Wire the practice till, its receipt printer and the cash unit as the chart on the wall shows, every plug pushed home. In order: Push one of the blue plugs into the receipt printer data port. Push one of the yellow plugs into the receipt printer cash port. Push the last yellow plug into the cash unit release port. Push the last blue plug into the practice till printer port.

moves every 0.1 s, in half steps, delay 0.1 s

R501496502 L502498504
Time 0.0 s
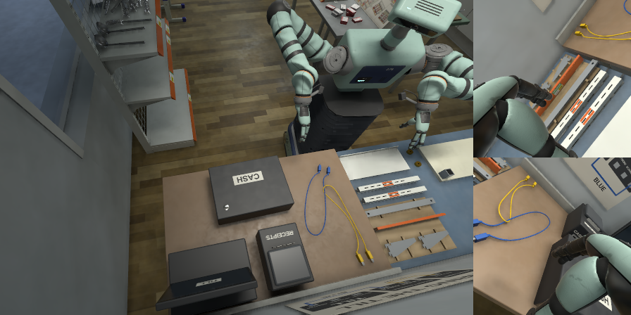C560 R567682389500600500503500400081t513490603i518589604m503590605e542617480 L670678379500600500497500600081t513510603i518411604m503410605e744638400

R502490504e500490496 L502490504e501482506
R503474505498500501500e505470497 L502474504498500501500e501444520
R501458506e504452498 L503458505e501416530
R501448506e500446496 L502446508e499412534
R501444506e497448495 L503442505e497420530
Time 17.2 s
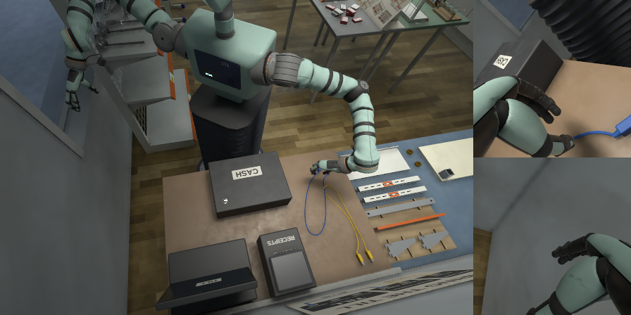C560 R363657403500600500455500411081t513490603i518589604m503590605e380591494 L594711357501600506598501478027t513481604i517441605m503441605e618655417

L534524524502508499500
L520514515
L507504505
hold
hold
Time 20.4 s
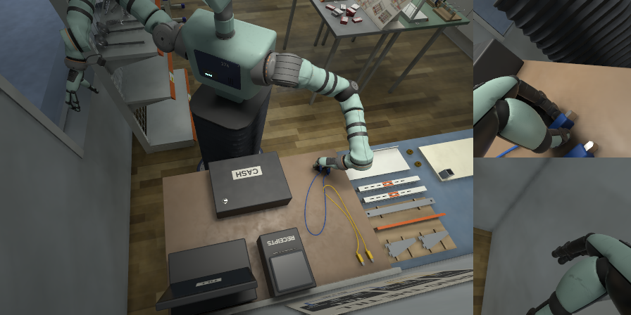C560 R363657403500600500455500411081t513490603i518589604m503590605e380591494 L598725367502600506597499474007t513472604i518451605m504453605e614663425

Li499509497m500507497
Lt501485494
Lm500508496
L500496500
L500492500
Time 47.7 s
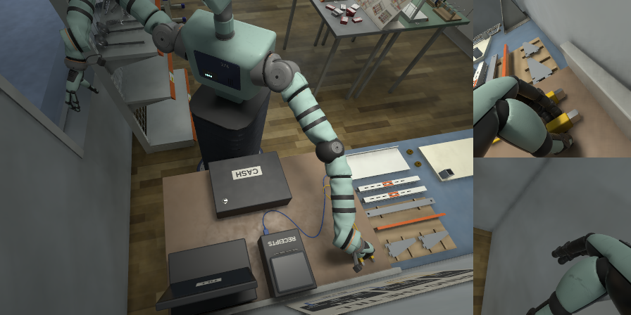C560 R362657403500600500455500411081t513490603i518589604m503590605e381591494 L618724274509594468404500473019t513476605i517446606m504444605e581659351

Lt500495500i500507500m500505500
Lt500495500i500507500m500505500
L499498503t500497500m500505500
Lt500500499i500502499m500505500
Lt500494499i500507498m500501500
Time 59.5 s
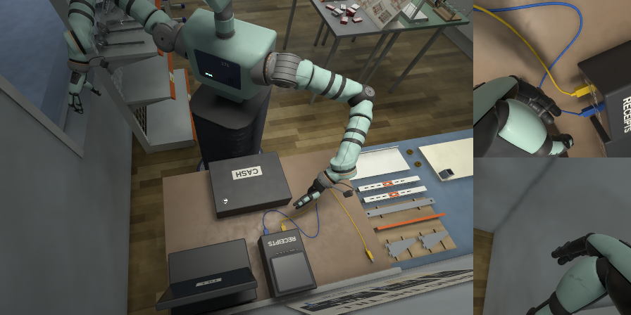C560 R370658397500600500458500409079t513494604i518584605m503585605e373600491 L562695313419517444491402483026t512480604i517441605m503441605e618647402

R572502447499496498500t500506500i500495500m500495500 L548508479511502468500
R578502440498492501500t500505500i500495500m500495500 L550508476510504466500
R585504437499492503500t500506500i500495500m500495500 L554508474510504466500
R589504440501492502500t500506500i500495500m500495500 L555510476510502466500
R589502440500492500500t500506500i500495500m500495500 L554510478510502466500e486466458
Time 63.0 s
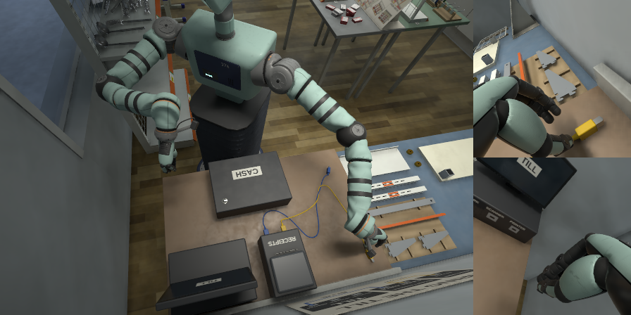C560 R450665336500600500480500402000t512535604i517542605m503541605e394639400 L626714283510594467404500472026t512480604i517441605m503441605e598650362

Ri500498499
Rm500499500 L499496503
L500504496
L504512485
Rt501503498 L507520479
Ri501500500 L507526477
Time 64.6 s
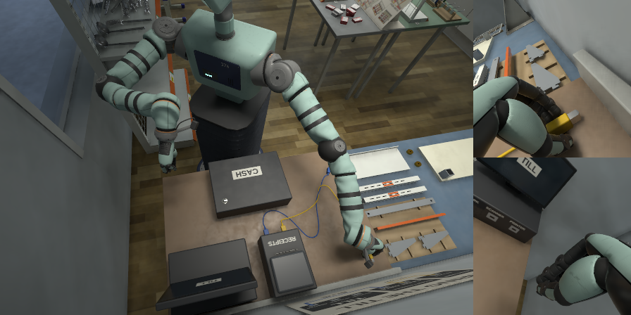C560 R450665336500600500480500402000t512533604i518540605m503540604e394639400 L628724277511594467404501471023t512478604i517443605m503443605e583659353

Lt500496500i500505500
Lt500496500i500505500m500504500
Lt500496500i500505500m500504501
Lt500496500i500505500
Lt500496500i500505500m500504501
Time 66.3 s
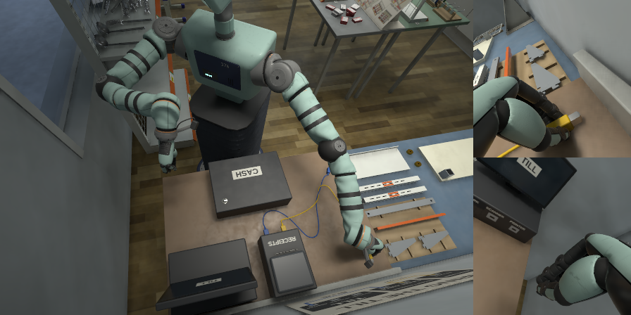C560 R450665336500600500480500402000t512533604i518540605m503540604e394639400 L628724277511594467404501471007t512471604i517452606m504450605e583659353

L497488504
L498480505t502486495i500510496
L498472505t501488496i500509497m500503499
L498464505
L494456505499502503500
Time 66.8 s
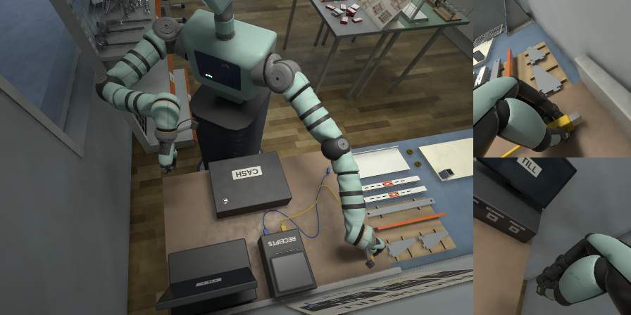C560 R450665336500600500480500402000t512533604i518540605m503540604e394639400 L627721277510594467404500471007t512471604i518452606m503450605e588656355

L480454510499504512500
L466452512499506521500i499510496
L453454514498508528500t502486495i499511495m500504498
L443454516500510533500t502484494i499512495m500505498
L439454516501510535500t503483494
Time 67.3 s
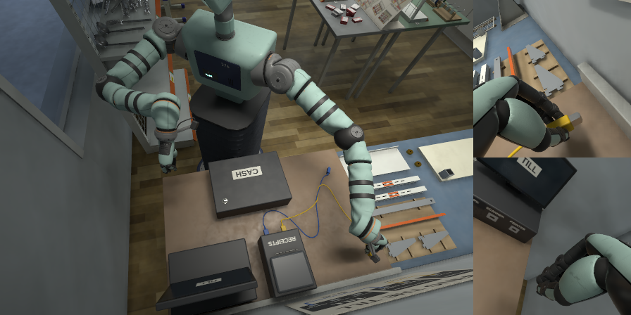C560 R450665336500600500480500402000t512533604i518540605m503540604e394639400 L619709279493594466404485476007t512471604i518452605m503450605e599648363

L437454517499510536500e524460522
L439456516499512536500
L439456516499512536500
L439456516500510538500
L439456516500510538500
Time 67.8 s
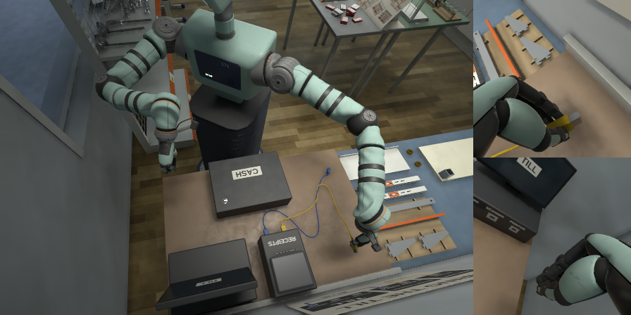C560 R450665336500600500480500402000t512533604i518540605m503540604e394639400 L601698283461586468412455485007t512471604i517452605m503450605e605637368

L439456516499512536500
L439456516499512536500
L443458514501510535500
L449464514501510530500
L457470512501508526500
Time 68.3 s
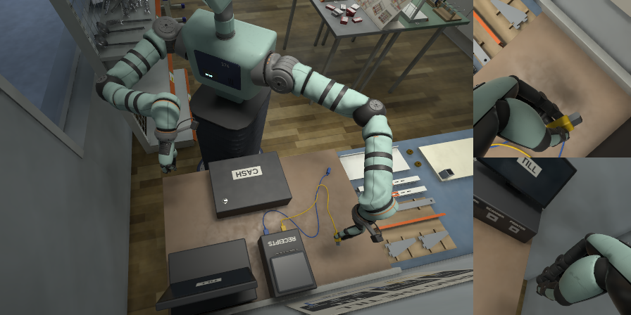C560 R450665336500600500480500402000t512533604i518540605m503540604e394639400 L584687287433569474430429493007t512471604i517452605m503450605e607633371

L465476510501506520500
L481484507499504512500
Lt502488497i500509497m501503499
hold
L499496503501500502500t502488496
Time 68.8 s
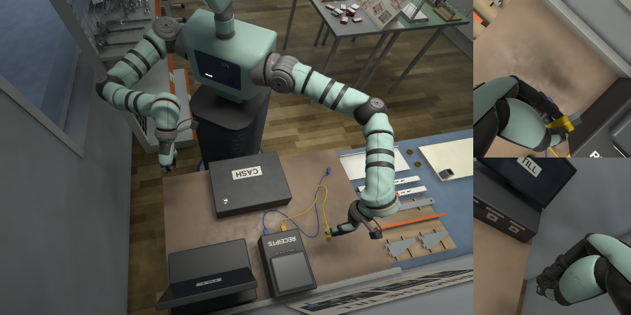C560 R450665336500600500480500402000t512533604i518540605m503540604e394639400 L577683288424561477439421495007t512471605i518452606m504450605e607633372

hold
hold
B500499501
B501493508
L498494505 B502485517
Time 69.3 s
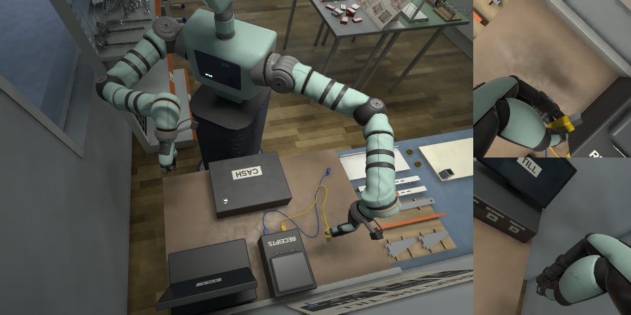C560 R450665336500600500481500402000t512533604i518540605m503540604e393639399 L578683288424560477439421494008t512471605i519452606m504450606e607633373

B502483519
B501490511
Lt503488496 B501497503
B501499501
B500498502
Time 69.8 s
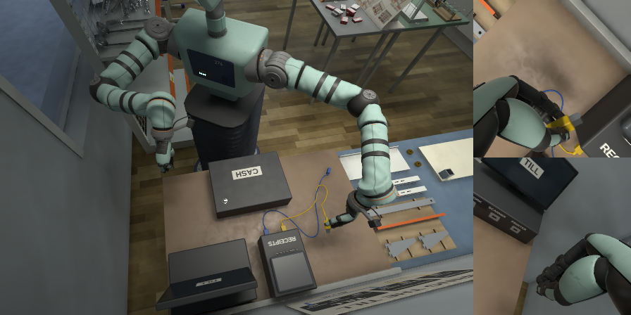C560 R449664336501600500485500401000t512533604i518540605m503540604e391639397 L578682294425560473439421492008t512471605i519452606m504450606e605633379

B500497503
B501496504
B501495505
B500494506
B500494507
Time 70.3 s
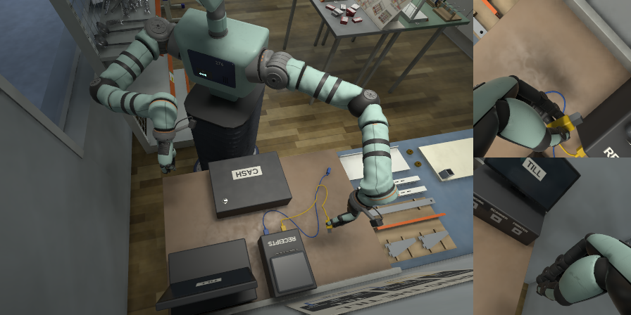C560 R449665336500600500487500401000t512533604i518540605m503540604e389639396 L579683296425560472439421491008t512471605i519452606m504450606e604633381

B501493508
B501492509
B501492510
B502491510
B502490510
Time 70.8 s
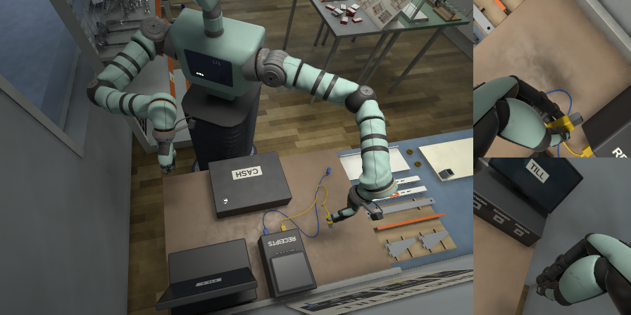C560 R450665336500600500490500401000t512533604i518540605m503540604e387639394 L581683300426560470440421489008t512471605i519452606m504450606e602633387

Rt500503499 B501490511
Ri500501500 B501490511
B501490511
Lt504488496m500504498 B501490511
B502490512
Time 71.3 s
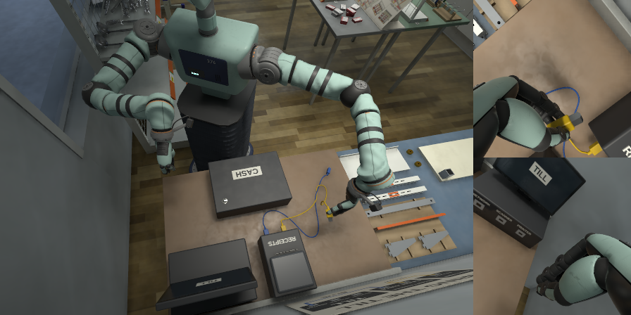C560 R449665336500600500494500400000t512533604i518540605m503540604e384639391 L582683306427560467440421486008t512471605i519452606m504450606e599633393

B502490512
B501490511
B501489511
B501490511
B501491511
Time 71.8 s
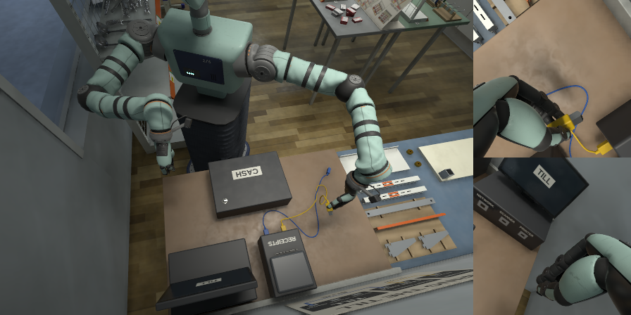C560 R449665336500600500498500400000t512533604i518540605m503540604e382639388 L583683311429560464441421484007t514471605i519452606m504450605e596633399

B501491510
B502491510
B502491509
B501492508
B500493508
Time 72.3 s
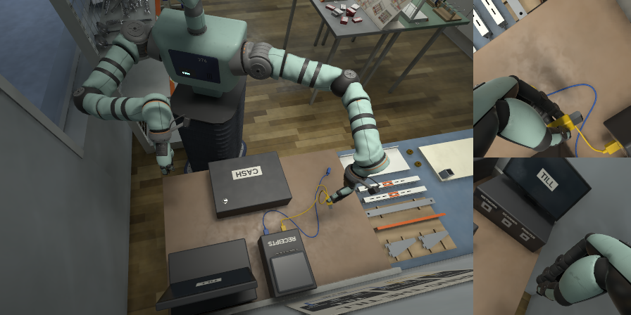C560 R448665335500600500502500400000t512533604i518540605m503540604e380639385 L583683316430560461442421482007t514471605i519452606m504450605e594633405

B501494507
Lt501488496i498510496m500503499 B501495506
B500496505
B500496504
B501497503
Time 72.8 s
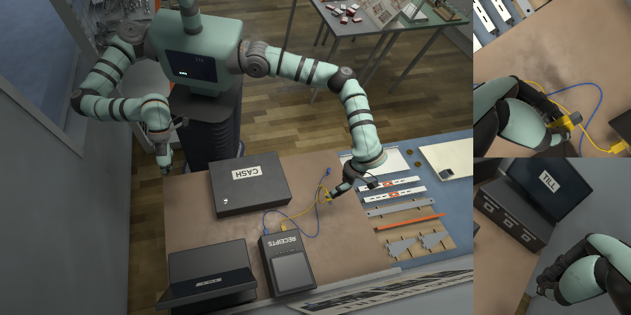C560 R449665335500600500504500400000t512533604i518540605m503540604e378639384 L583683319431560459442421480007t513471605i517452606m504451605e592633408

B501498502
hold
hold
hold
hold
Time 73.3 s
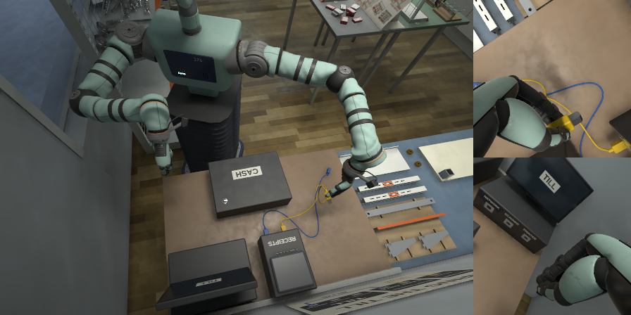C560 R448665335500600500505500400000t512533604i518540605m503540604e378639383 L583683320432560459442421480007t513471605i517452606m504451605e592633408

hold
hold
hold
hold
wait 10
L481496502500502504500
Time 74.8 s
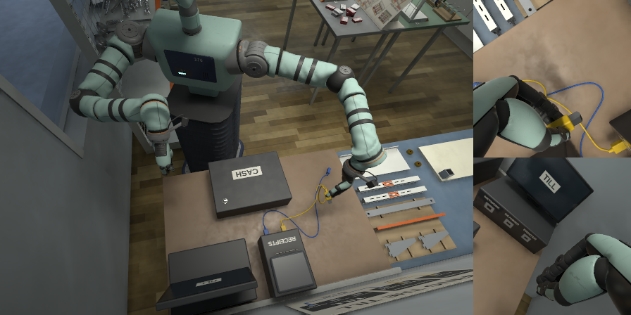C560 R448665335500600500505500400000t512533604i518540605m503540604e378639383 L583683320432560459442421480007t513471605i517452606m504451605e592633408

L461496501500506509500
L445498500500508513500
L433498499499508516500
L424498499498510519500t501487496i500510496
L421498498499510521500
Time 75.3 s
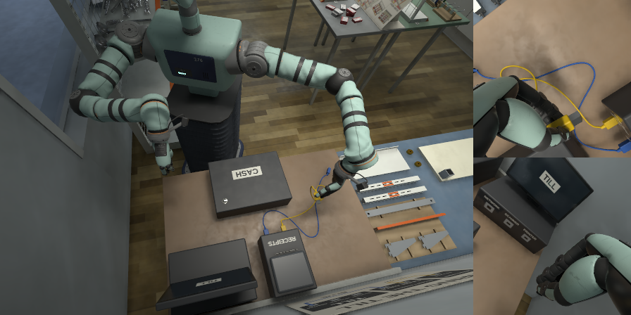C560 R448665335500600500505500400000t512533604i518540605m503540604e378639383 L570683319423552463450415483007t513471605i517452606m504451605e591636407

L426498498498510519500t502486495i500511496
L430498498498510519500t502484494i499512495m500504498
L440498500499508516500t503483494i499512495
L455496499499506512500
L476496501t502489496i500509496m500502499
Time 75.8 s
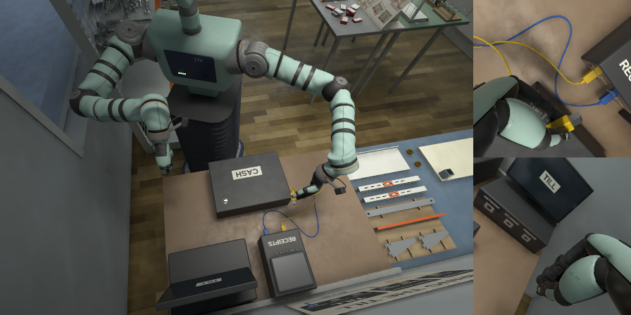C560 R448665335500600500505500400000t512533604i518540605m503540604e378639383 L550683318412538470464407488007t512471604i517452606m504450605e589642403

L491496504
Le498512501
Li500509497
hold
hold
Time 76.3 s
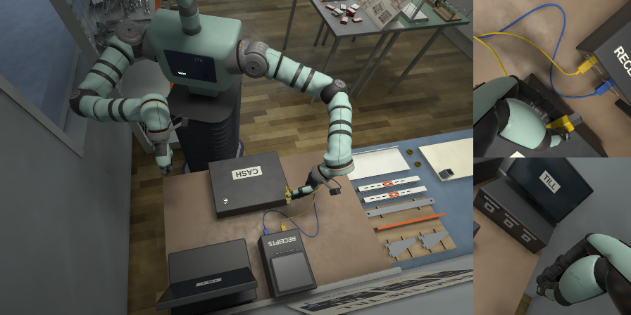C560 R448665335500600500505500400000t512533604i518540605m503540604e378639383 L549683319412537471465407488008t512471604i518452605m504450605e589644403

hold
L499496503
L501496502
hold
hold
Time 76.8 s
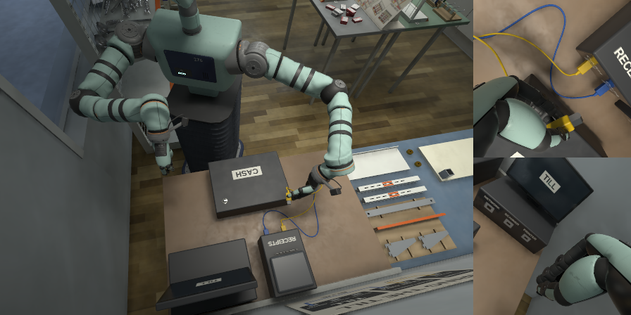C560 R448665335500600500505500400000t512533604i518540605m503540604e378639383 L549683318412537471465407488008t512471604i518452605m504450605e589644403

hold
B503499505
B512497519
B523495535
B528494544
L497502495t503487496i499510496m500504499 B526493543
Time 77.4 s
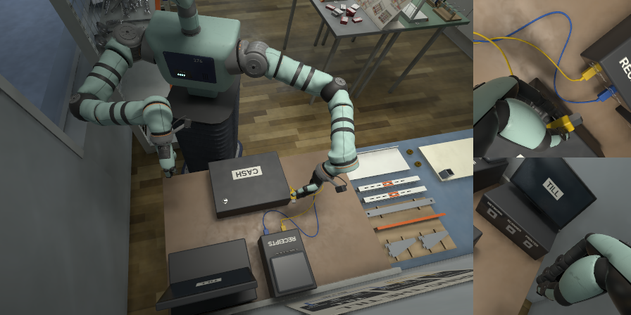C560 R455664329500600500512500401000t512533604i518540605m503540604e382639368 L557683320414537464466407486008t512471604i518452605m504450605e590644407

Lt503488497m500503499 B517496526
B506496513
B500488516
B499474532
B500461547
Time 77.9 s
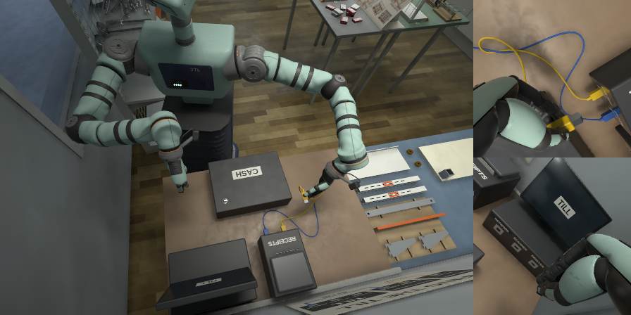C560 R463664324499600500524500403000t512533604i518540605m503540604e383639357 L565683327419536454468407482008t512472605i518452605m504450605e587643417

B501452556
B501449560
B501452557
B500461548
B500473533
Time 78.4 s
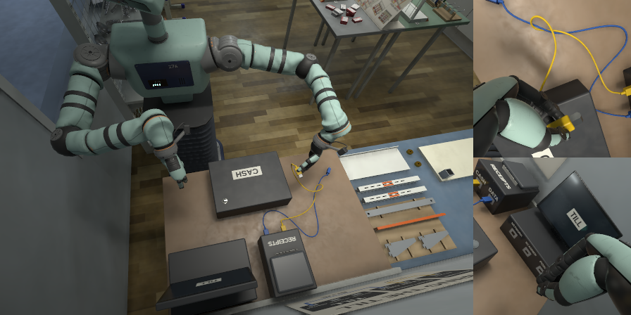C560 R460665326501600500544500410000t512533604i518540605m503540604e379639343 L560682350431537438472407475008t512472605i518452605m504450605e564644444

B500488515
hold
hold
hold
hold
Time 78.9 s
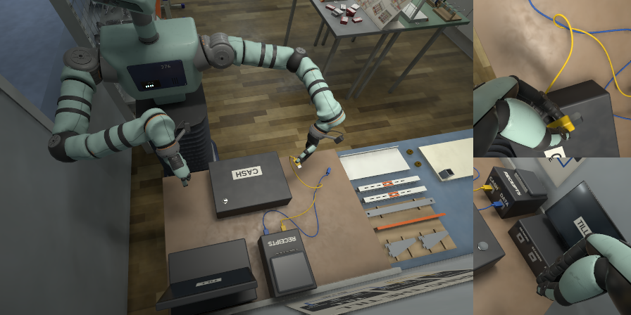C560 R463665326500600500546500411000t512533604i518540605m503540604e378639341 L561683353432537437473407475008t512472605i518452605m504450605e561644447

hold
hold
hold
hold
L477498498499502503500
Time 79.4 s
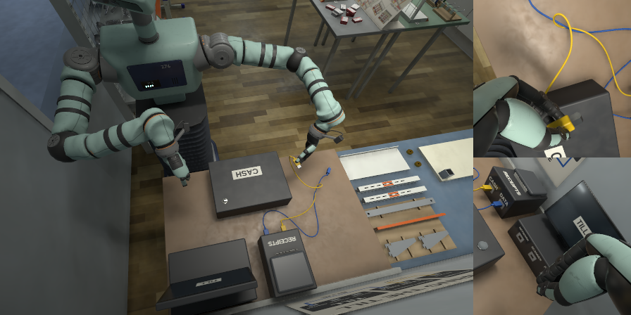C560 R462665326500600500546500411000t512533604i518540605m503540604e378639341 L561683353432537437473407475008t512472605i518452605m504450605e561644447

L451500495498504505500t504488496
L435502494496504506500
L424504494495504509500
L418504500494506512500t503487495
L419504506494506512500t503485495i499511496m500504499e495528507
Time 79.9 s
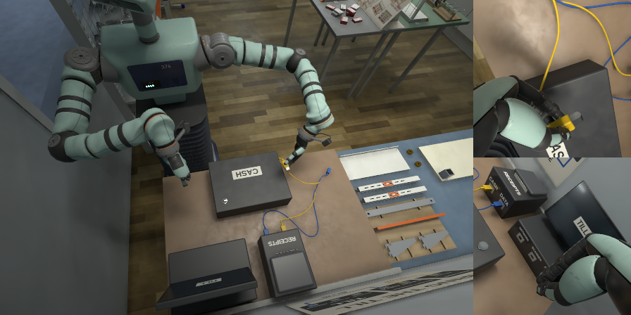C560 R462665326500600500546500411000t512533604i518540605m503540604e378639341 L543684351427530438479405479008t513471605i518452605m504450605e561646448

L419506512494506512500t503484494i498512495m500504498
L420506518494506512500t503483494
L424506526494508512500
R499498503 L424506532494508512500
R508506507500492500500 L429506541495508513500
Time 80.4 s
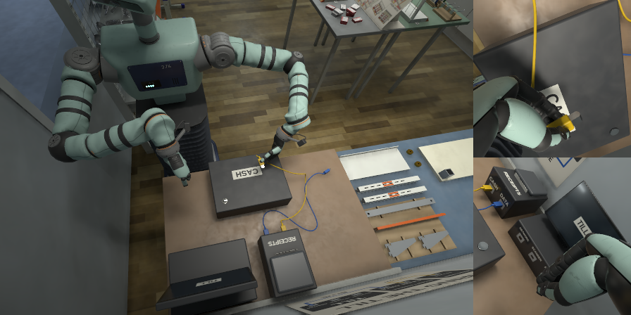C560 R462665326500600500546500411000t512533604i518540605m503540604e378639341 L521687357421519442488402485007t513471604i516452605m504451605e559652454

R521514512500482500500 L434506547495508513500e487526533
R533522518500476500500 L437506553496506511500t501483494m500504499e484526541
R542528522499472498500 L441506557496506511500
R547534524499468498500 L445510562497508512500
R550536525500464500500 L451514564497506512500
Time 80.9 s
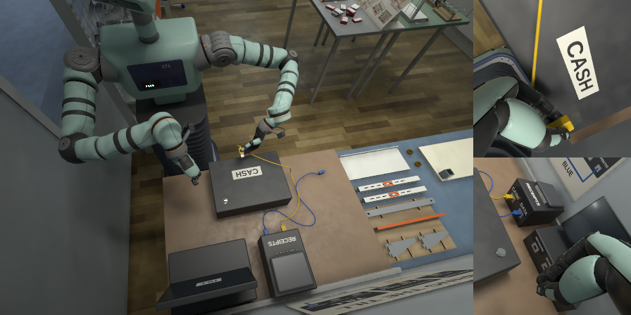C560 R472672331500600500566500425000t512533604i518540605m503540604e384647343 L504689372416507446499401489007t512471604i516452605m504451605e555657466

R551538527500462500500 L455522559497506508500e473526551
R552536526499462498500 L457534554498506505500
R552536524499464498500 L461550543
R550536525501464497500 L466560532
R544532523501468497500 L475562523e468542517
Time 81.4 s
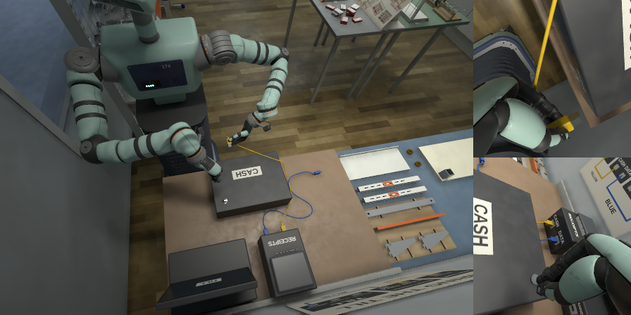C560 R488683337499600500588501453000t512533604i518540605m503540604e394654348 L494701385414502448503401490007t512471604i516452605m504451605e547665478

R538528519499472498500 L485558514
R530522517499478498500 L491546509
R521514512499484498500 L494530505
R511506508499490498500 L495514503
L496502502
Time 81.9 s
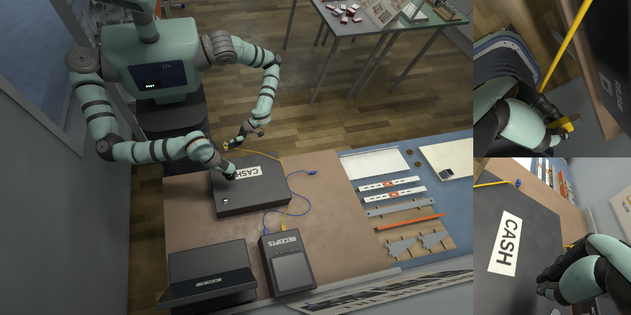C560 R496689341500600500595500470000t512533604i518540605m503540604e400656351 L492712387414502449503400490007t511471604i516452605m504451605e542672480

L496498502
hold
R496498502 L497498499501498502500
R496512502 L500504487500496500500
R498528501 L503512474501494497500
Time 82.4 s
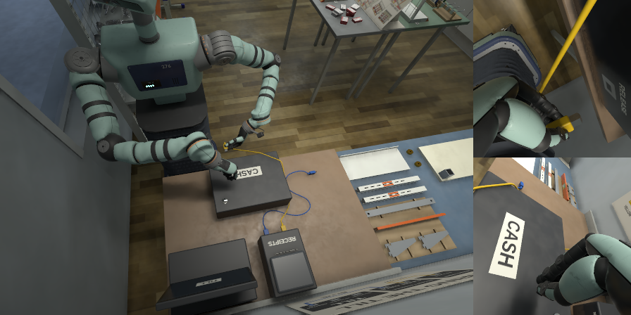C560 R496691341500600500595500470000t512533604i518540605m503540604e400657351 L493713386415503448503401490007t511471604i516452605m504451605e542673479

R498538501 L507514463501492497500
R498542501 L508514461501492497500t502488496i501509497m500504498
R498542501 L507508468499494498500t502487496e497520475
R498536501500502500500 L503502479t502488496e496516482
R497524504 L500498491m500504498e499508489
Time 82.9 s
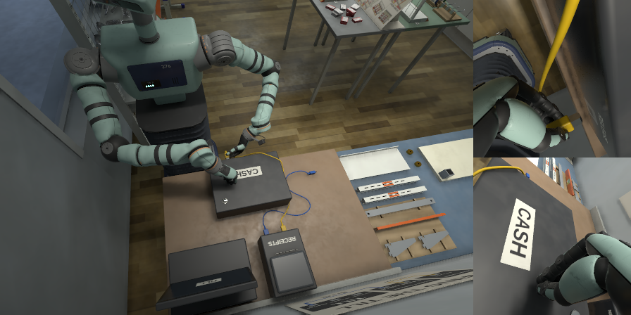C560 R496702341500600500595500470000t512533604i518540605m503540604e400663354 L494717378417504444502400490007t512471604i518452606m504450605e542678472

R497512504 Le500502496
R498512501t502514494i499494497m500496498
Rt504524488i498486492m501492496
Rt505529484i498483490m501491495
hold
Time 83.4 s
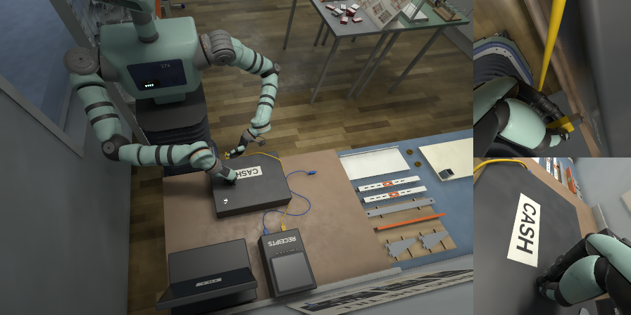C560 R495703341500600500595500469000t511535603i517537604m505539604e400663354 L494717377418504443501400490007t512471604i518452606m504450605e542678472

hold
Rt506528485
L503498496
Rt507528485i499486491
hold
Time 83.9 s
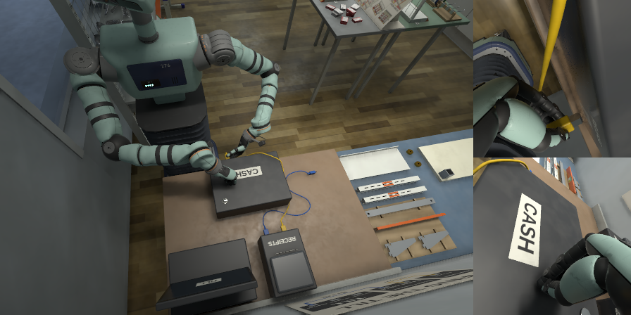C560 R495703341500600500595500469000t510537602i517536603m503539604e400663354 L495717377418504443502400491007t512471604i518452606m504450605e542678471

hold
Ri498485492 L502500495500502500500
L503500492501504502500
L502498490
Rt505521490i498489494m501494497 L500498491
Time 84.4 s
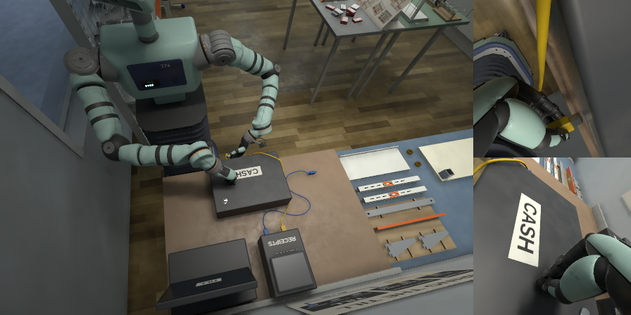C560 R495703341500600500595500469000t510538603i517536603m504539604e400663354 L495717375417504445502401490007t512471604i518452606m504450605e542679469

L501498493
L502498495502498499500
Rt504522489 L502496495t503487496
Rt504523488i498488493 Lt503485495i499510496m500505498
Rm498493496 Lt503483495i499511496
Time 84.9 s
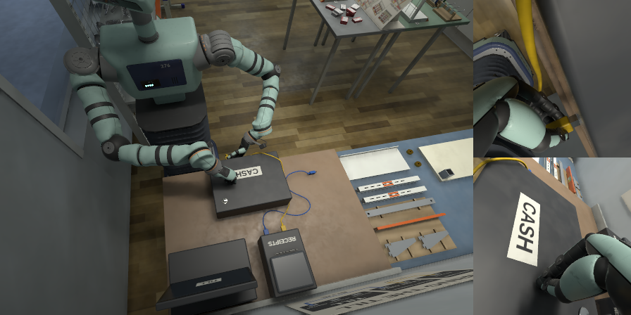C560 R495703341500600500595500469000t512538603i518537603m506539604e400663354 L495717375417505444502401489007t511471604i518452606m503450605e543679469

Lt503483494m500506498
Rt505527484i498485491m498492495 Lt504480492i499514494m500507497
Lt506470486i499521490m501511495
R501512502 L500498496501500502500t506469484i499522489
L499498494
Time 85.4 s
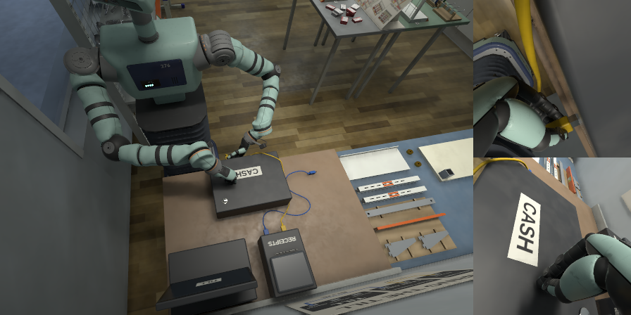C560 R495703341500600500595500469000t511539603i517536603m505540604e400663354 L495717374417504444502401489006t510470604i517452606m504450605e543679468

R501510502 L501496493t506469484m500512495
Rt506526485 L502494490503498501500
L502492486504496500500
R500510504 L504492485
L505494482
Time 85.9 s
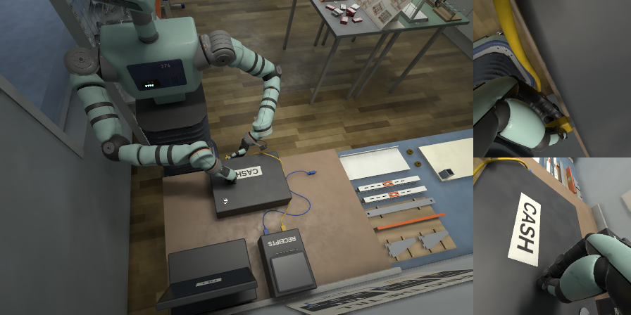C560 R495703341500600499595500469000t511539603i517536603m505540604e400664354 L496717373418506444502401486006t509469604i517452606m504450606e544678466

L503494479
L502494481
L501494484
hold
R500510504
hold
